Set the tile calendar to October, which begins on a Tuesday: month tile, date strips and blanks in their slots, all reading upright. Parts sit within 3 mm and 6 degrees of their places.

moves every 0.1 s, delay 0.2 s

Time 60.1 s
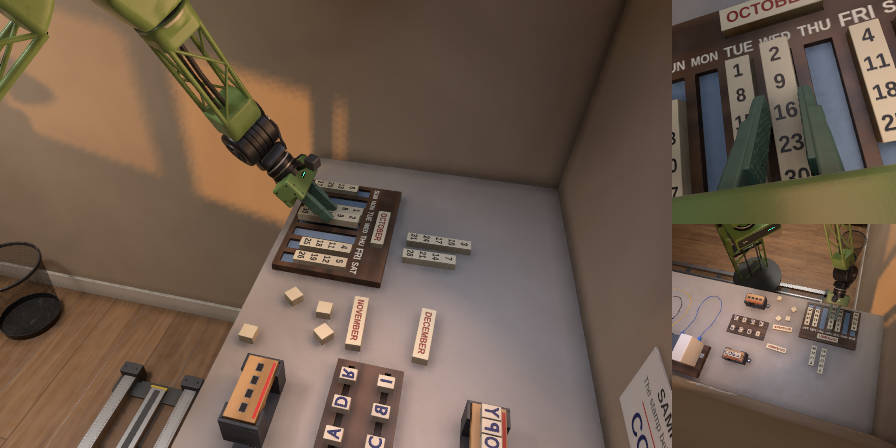C540 R497666457569571482475500403025e410524422

R499501500
R499503500
R500504500
R501505500
R500505500
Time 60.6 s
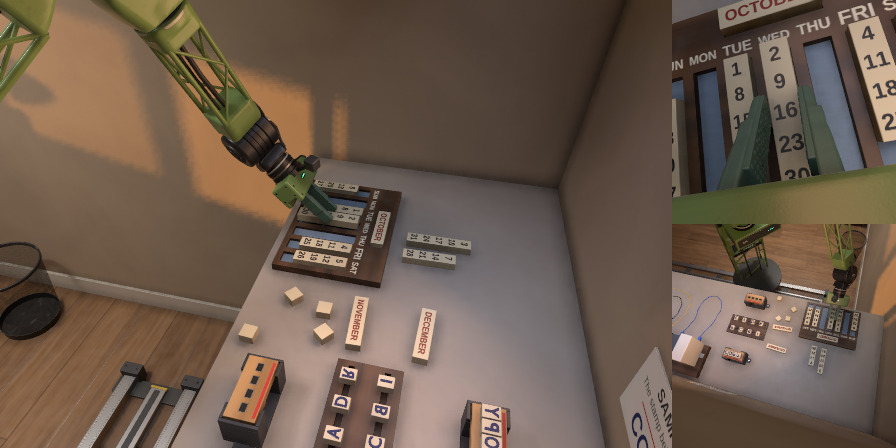C540 R496666457569571482475500403025e410524422

R500505500
R500503500
hold
R500500500
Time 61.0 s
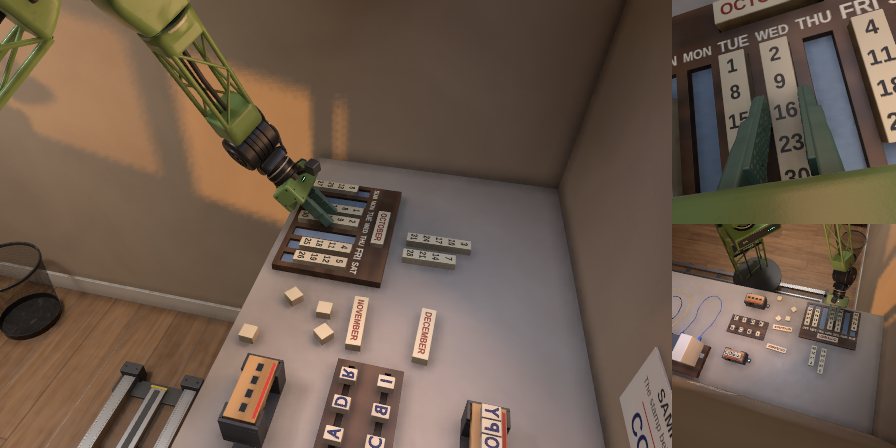C540 R497669457569571482475500403025e411526423

hold
hold
R500500500500500500510
R500500500500500500506
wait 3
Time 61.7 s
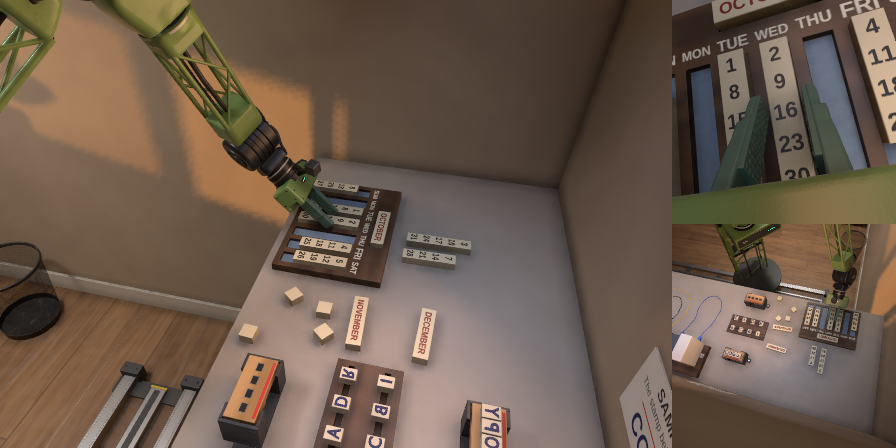C540 R497669457569571482475500403033e411526423

hold
R500492500
R501484500
R505483497
R513489493500500499507
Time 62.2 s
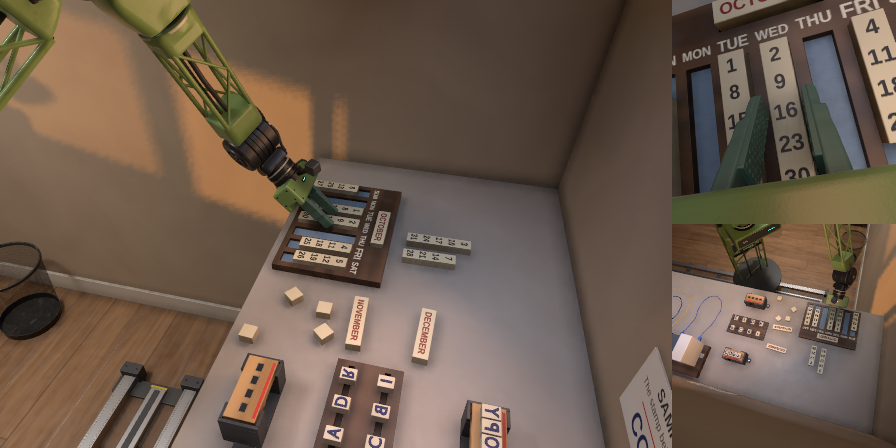C540 R497668457569571482475500403032e411525423

R525492487
R535492482500499499500
R542495478500499499500
R544498478500499498500
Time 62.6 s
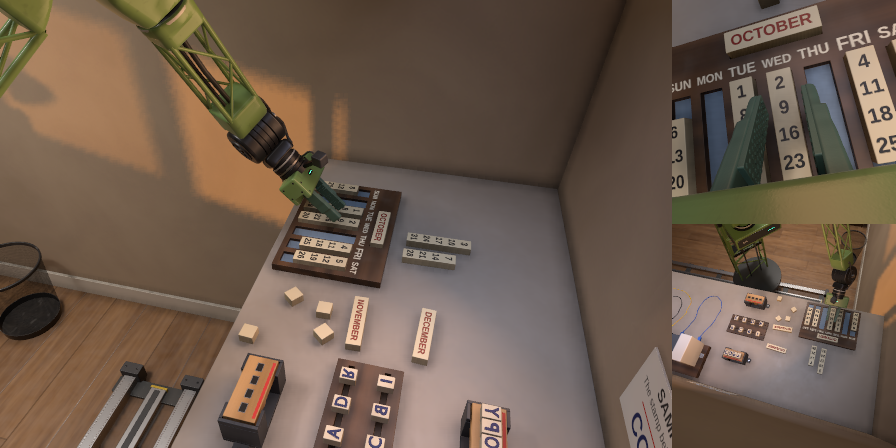C540 R502662454569570482475500403032e412522418

R544500478
R544500478499500498500
R544501478499499498500
R544504478500499498500
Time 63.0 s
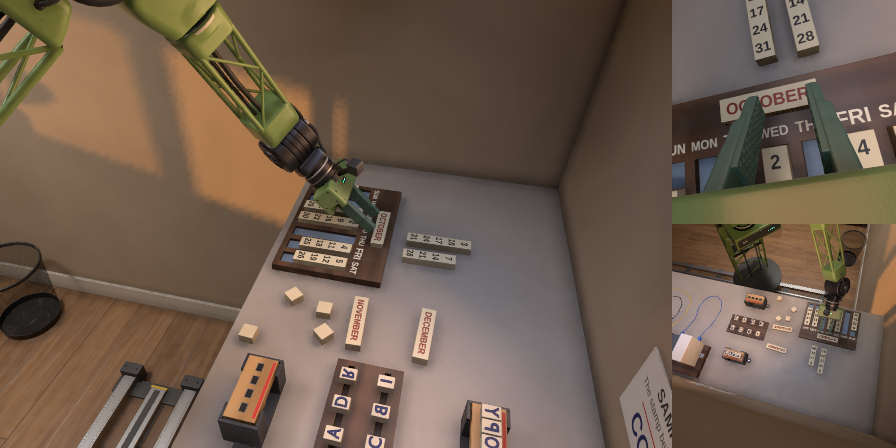C540 R520661444571569483476500403039e422525410

R543507477500499498500
R540510480500499498500
R530511486
R518509491500500499500
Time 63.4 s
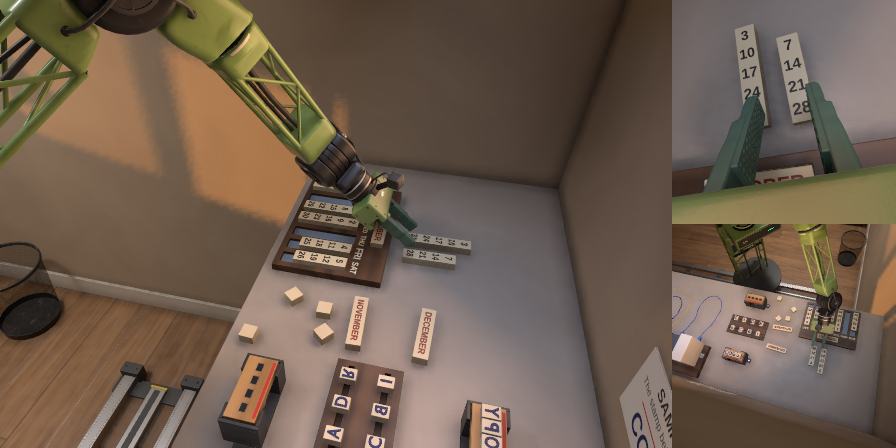C540 R541663433573567483477500403039e436533401

R508506496
hold
hold
hold
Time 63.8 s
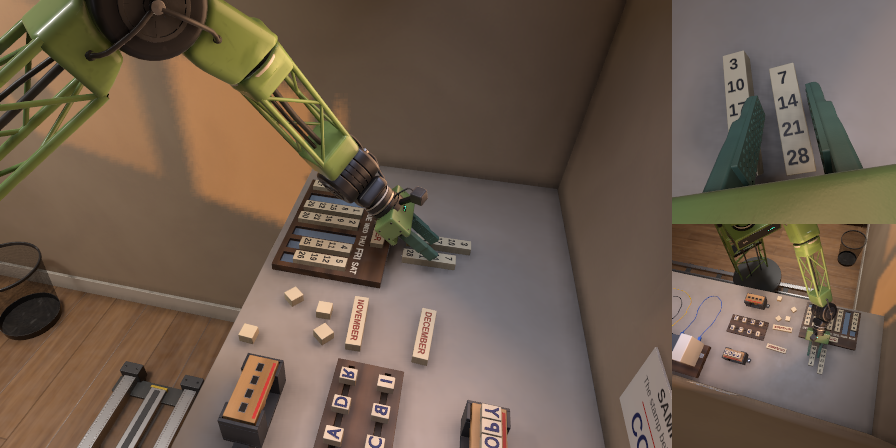C540 R548666430573566483477500403039e439536400

R500504501
R500508501
R500511500
R500510500
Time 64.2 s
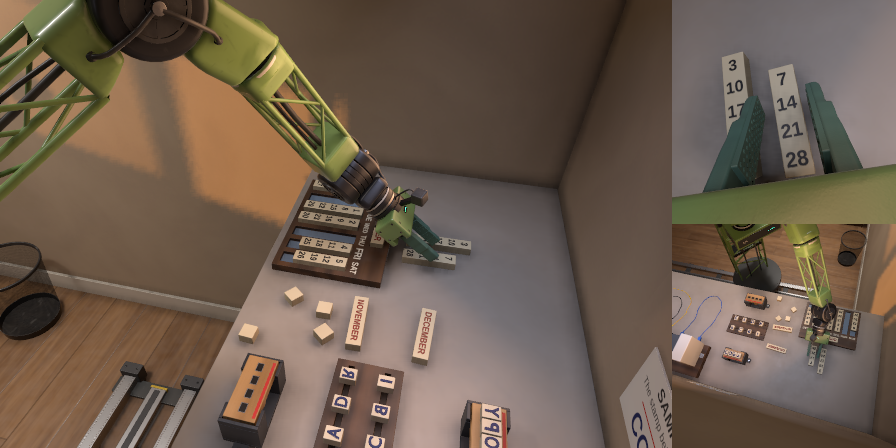C540 R548667430573566483477500403039e440537401

R500508500
R500505500
hold
R500501500
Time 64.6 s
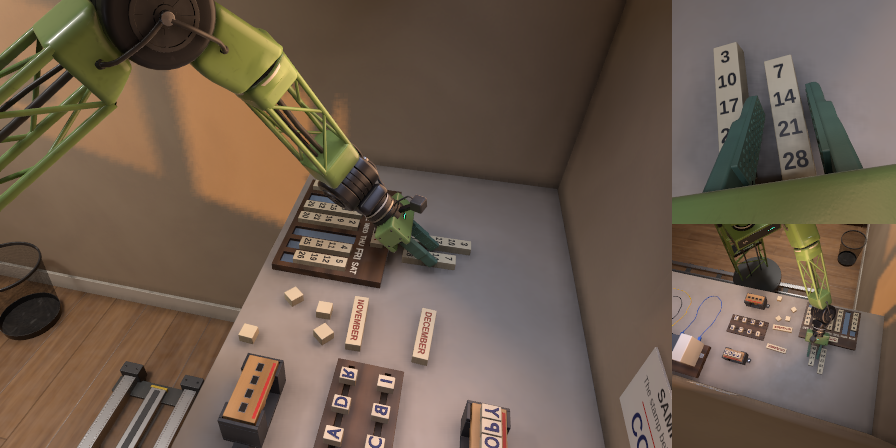C540 R548671430573566483477500403039e441539401

R500501500500500499476
R500500500
hold
hold
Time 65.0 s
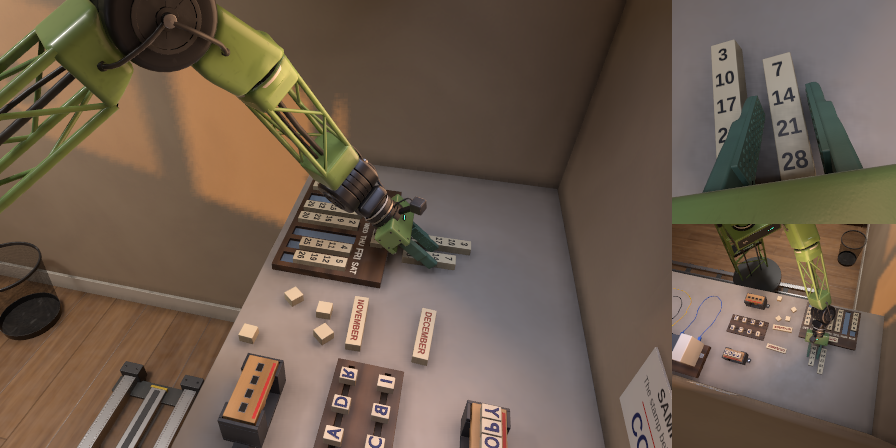C540 R548672430574565483477500403038e441540401

hold
hold
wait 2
R500490500
R499481501
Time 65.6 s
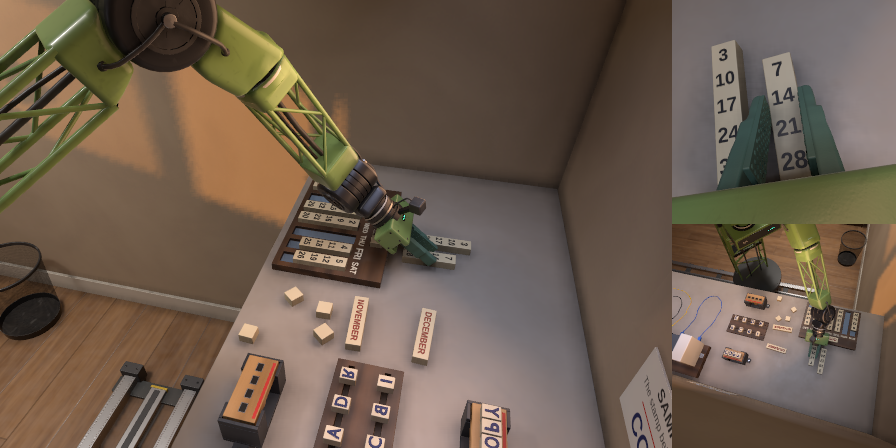C540 R548671430574565483477500403025e441539401

R495476504
R489480510
R479482519
R471486528
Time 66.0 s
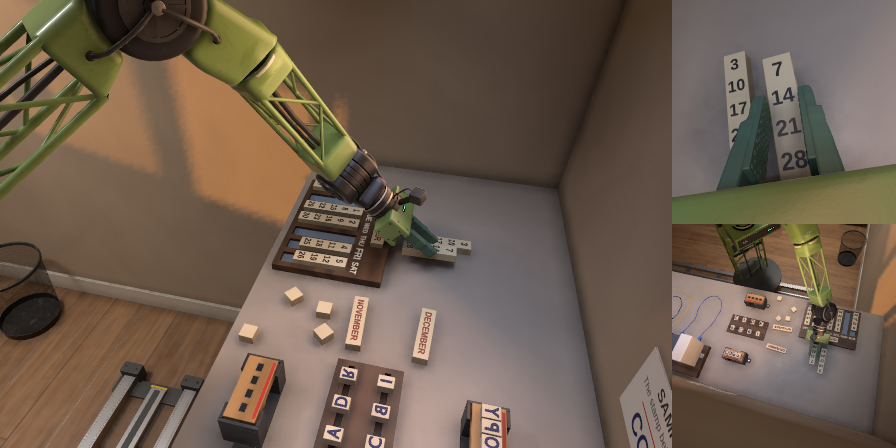C540 R547665430574565483477501403025e438535401

R466492533500501500500
R465496534
R464499534
R464501534
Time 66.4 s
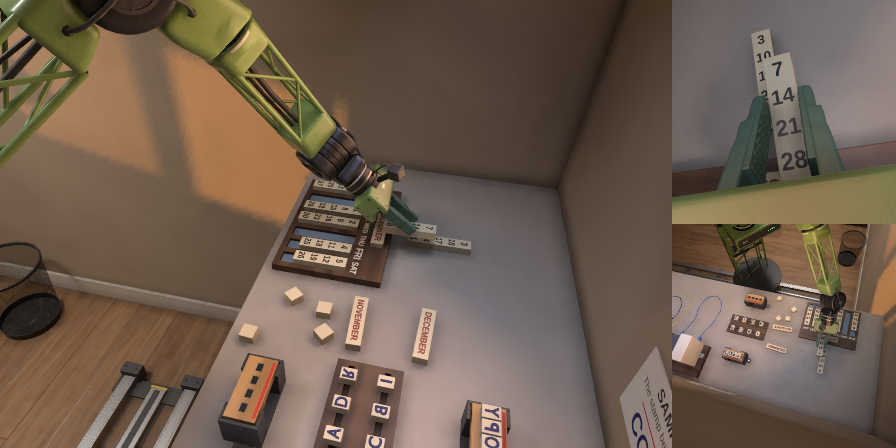C540 R536659441574565483477501403025e430530407

R464501534499501500500
R465500534
R465501534
R465503533
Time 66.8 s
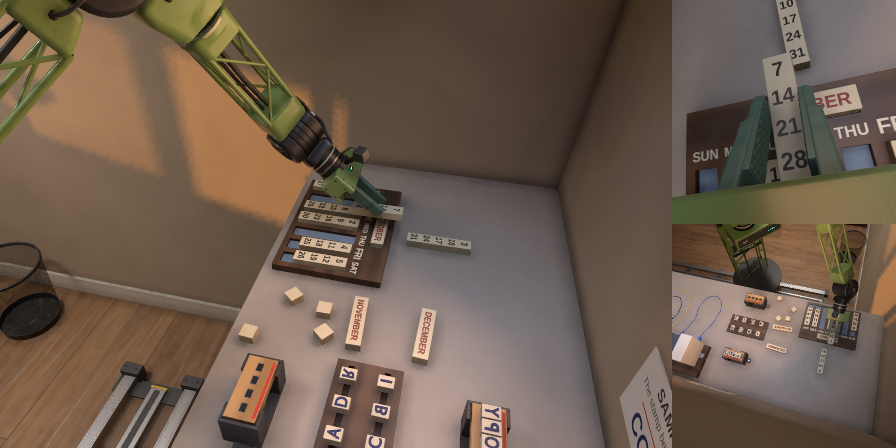C540 R521659456574565482476500403025e420529417

R465506533
R467509531
R476509523500501500500
R486508514
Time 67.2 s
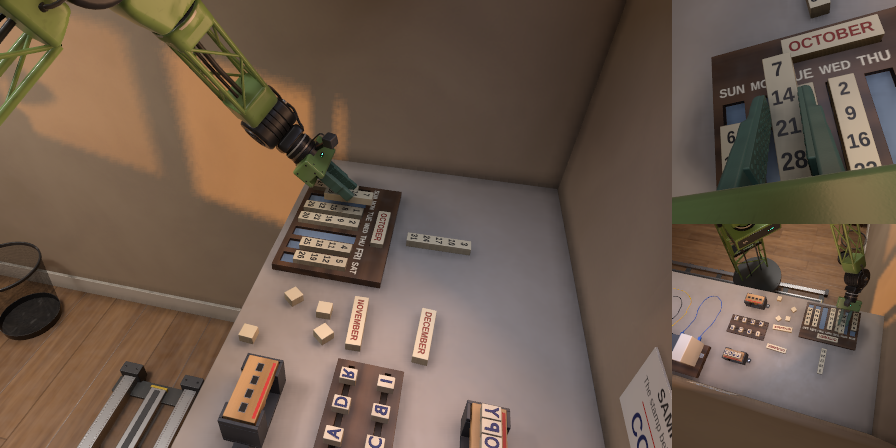C540 R506660471574565481476500403025e411530427

R493508506
R498508502
R500506500
hold
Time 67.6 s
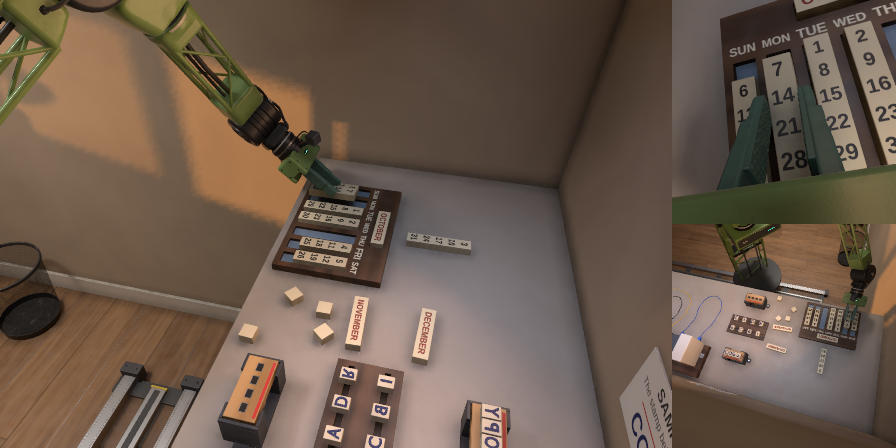C540 R499664478574565481475500403025e407533433

hold
hold
hold
hold
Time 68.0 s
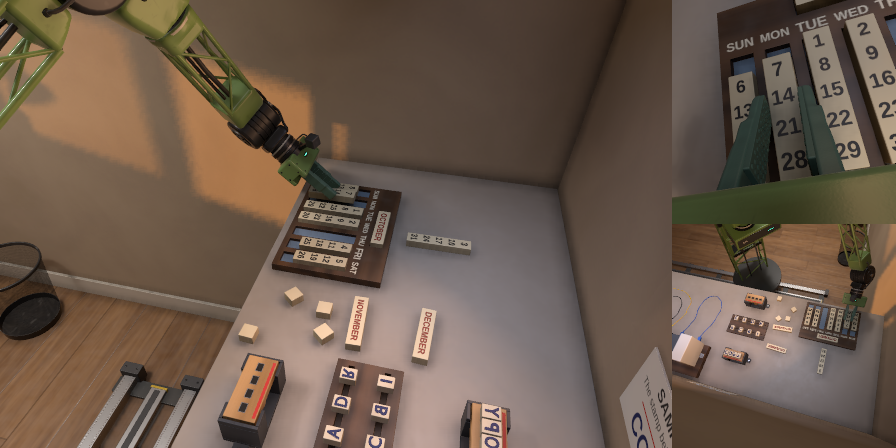C540 R499665478574565481475500403025e407534434

R501501500
R501503500
R500505500
R500505500
R499505501
R498504501
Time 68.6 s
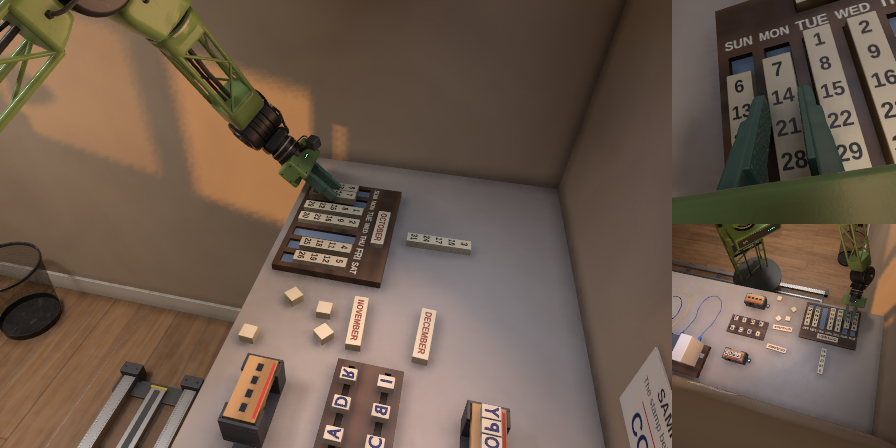C540 R499667478574565481475500403025e408535434

R498503500
hold
hold
hold
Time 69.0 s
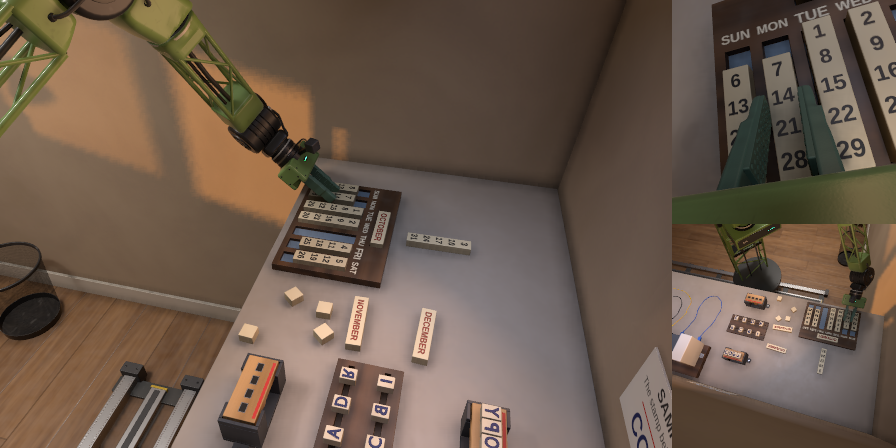C540 R499668478574565481475500403025e408536435

R500500501500500500510
R500500501500500500506
hold
hold
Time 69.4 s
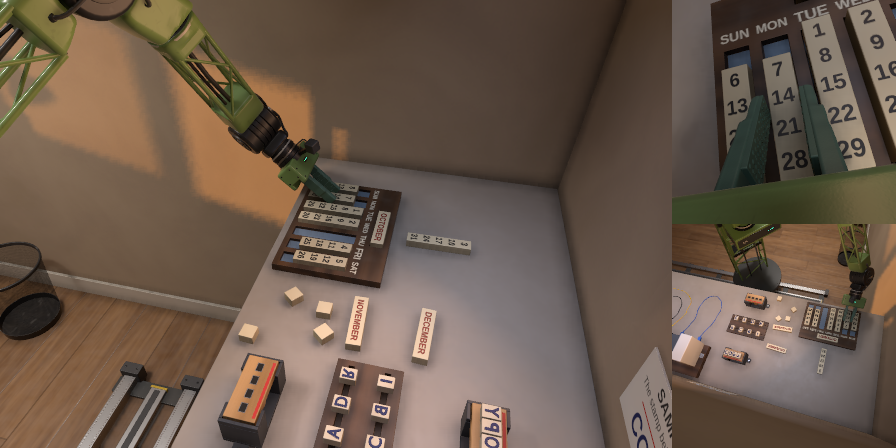C540 R499668478574565481475500403031e408536435

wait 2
R500492500
R501484499
R505483496
R512488493500500500508
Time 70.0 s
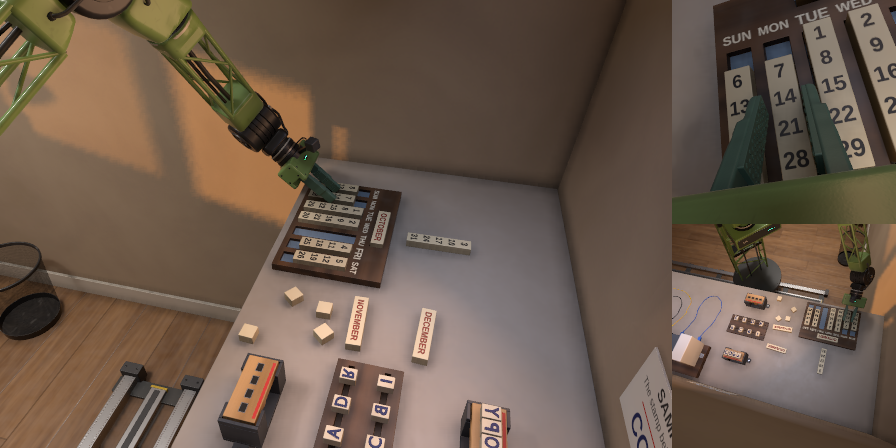C540 R499666478574565481475500403032e407535435

R524492486
R533493479
R539496475
R541498475500499500500
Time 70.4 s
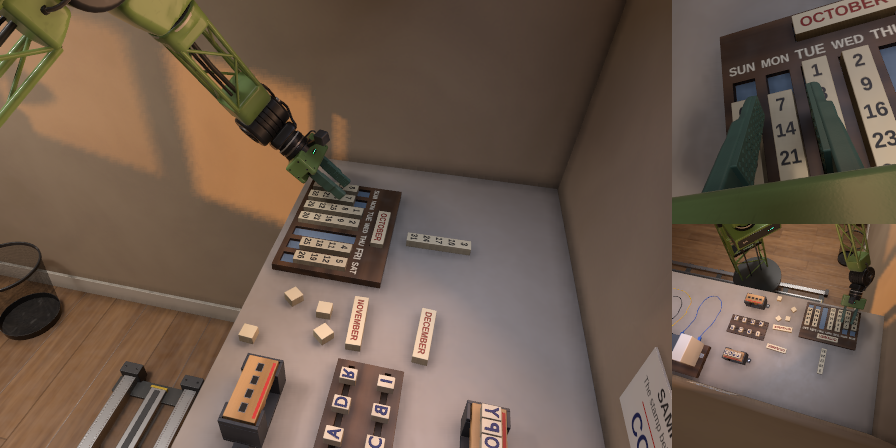C540 R506661473574565481475500403040e409532430

R541499474
R541500474
R541500474
R541501474
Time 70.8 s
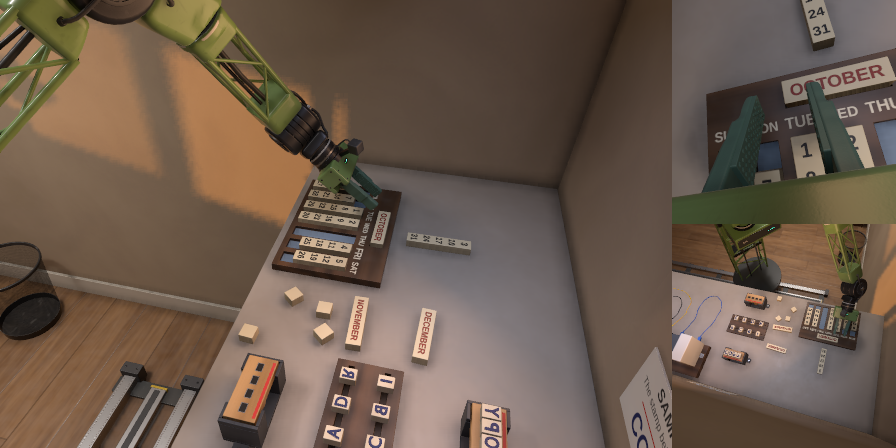C540 R523660462574565481476500403040e419533422

R541502474
R541504475501499500500
R540507475
R537510477
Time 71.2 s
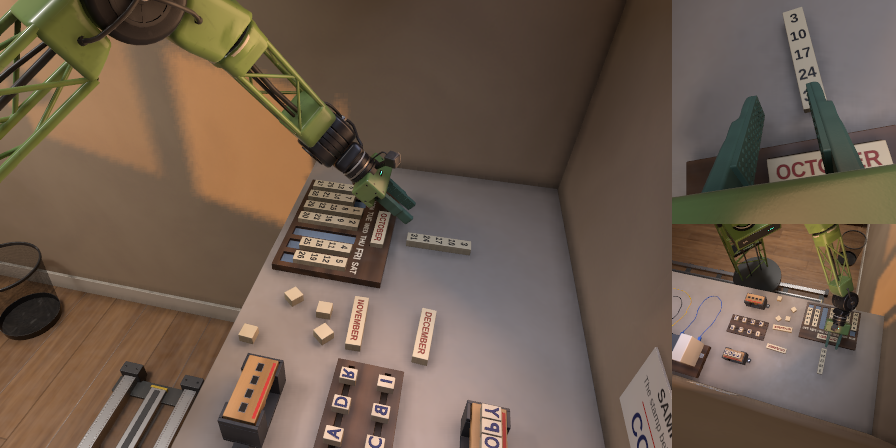C540 R540661451574565481476500403040e430536414

R527511483
R517510489500500500500
R508505495
hold
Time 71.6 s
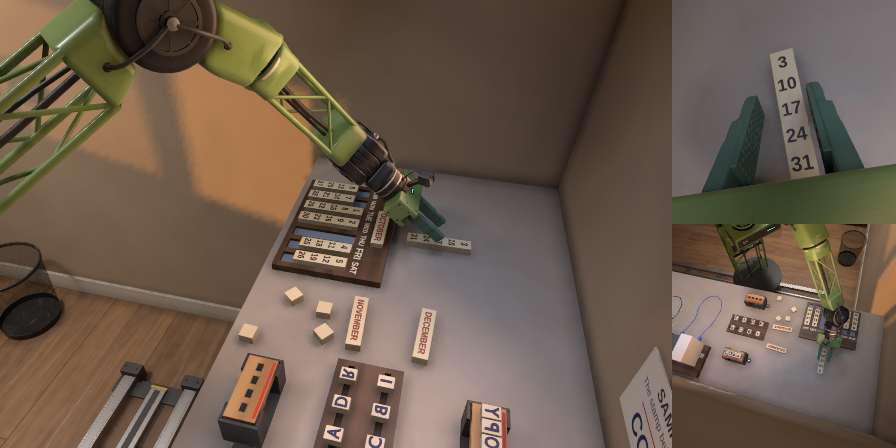C540 R554665442573566482476500403040e439542407

hold
hold
R500505500
R500509500
